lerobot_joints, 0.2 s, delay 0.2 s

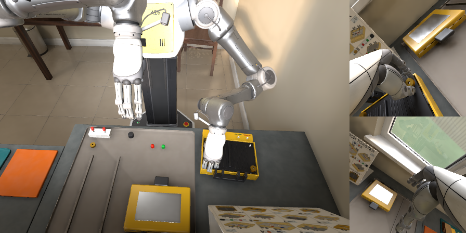R joints 106 40 -67 98 -104 94 -100, 561 38 442, 0 0 -100, 100 0 0, 104, tips 9 -10 133, 25 112 135, 7 113 135, -11 113 131. L joints 16 49 -37 126 22 -75 49, 550 262 66, 0 0 -100, -99 14 0, 18, tips 15 -32 135, 26 -66 136, 7 -65 136, -11 -44 71. Torso joints 723. Base. Camera 949 150 836, -64 -3 -77, -4 100 0
{"right_j1.pos": 106.5, "right_j2.pos": 39.5, "right_j3.pos": -66.6, "right_j4.pos": 97.7, "right_j5.pos": -103.9, "right_j6.pos": 93.8, "right_j7.pos": -100.2, "right_grip.pos": 100, "right_thumb_x.pos": 8.8, "right_thumb_y.pos": -10.0, "right_thumb_z.pos": 133.1, "right_index_x.pos": 24.9, "right_index_y.pos": 112.2, "right_index_z.pos": 134.9, "right_middle_x.pos": 6.5, "right_middle_y.pos": 112.7, "right_middle_z.pos": 135.3, "right_ring_x.pos": -11.4, "right_ring_y.pos": 113.1, "right_ring_z.pos": 131.3, "left_j1.pos": 15.7, "left_j2.pos": 49.3, "left_j3.pos": -36.9, "left_j4.pos": 126.0, "left_j5.pos": 21.7, "left_j6.pos": -75.0, "left_j7.pos": 48.7, "left_grip.pos": 17, "left_thumb_x.pos": 15.4, "left_thumb_y.pos": -31.7, "left_thumb_z.pos": 134.8, "left_index_x.pos": 25.5, "left_index_y.pos": -65.9, "left_index_z.pos": 135.8, "left_middle_x.pos": 6.7, "left_middle_y.pos": -65.3, "left_middle_z.pos": 135.5, "left_ring_x.pos": -10.8, "left_ring_y.pos": -43.7, "left_ring_z.pos": 70.9, "t1.pos": 722.8, "forward.pos": 0.0, "left.pos": 0.0, "turn_left.pos": 0.0}

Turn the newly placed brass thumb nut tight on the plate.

{"right_j1.pos": 106.4, "right_j2.pos": 39.6, "right_j3.pos": -66.6, "right_j4.pos": 97.6, "right_j5.pos": -103.9, "right_j6.pos": 93.7, "right_j7.pos": -100.3, "right_grip.pos": 100, "right_thumb_x.pos": 8.8, "right_thumb_y.pos": -9.9, "right_thumb_z.pos": 133.1, "right_index_x.pos": 24.9, "right_index_y.pos": 112.2, "right_index_z.pos": 134.9, "right_middle_x.pos": 6.5, "right_middle_y.pos": 112.7, "right_middle_z.pos": 135.4, "right_ring_x.pos": -11.4, "right_ring_y.pos": 113.0, "right_ring_z.pos": 131.4, "left_j1.pos": 26.8, "left_j2.pos": 64.1, "left_j3.pos": -43.7, "left_j4.pos": 119.2, "left_j5.pos": 66.2, "left_j6.pos": -50.7, "left_j7.pos": -4.8, "left_grip.pos": 2, "left_thumb_x.pos": 16.5, "left_thumb_y.pos": -40.1, "left_thumb_z.pos": 132.7, "left_index_x.pos": 25.5, "left_index_y.pos": -61.9, "left_index_z.pos": 134.8, "left_middle_x.pos": 6.8, "left_middle_y.pos": -62.9, "left_middle_z.pos": 134.2, "left_ring_x.pos": -10.8, "left_ring_y.pos": -43.7, "left_ring_z.pos": 65.6, "t1.pos": 722.6, "forward.pos": 0.0, "left.pos": -0.1, "turn_left.pos": 0.0}
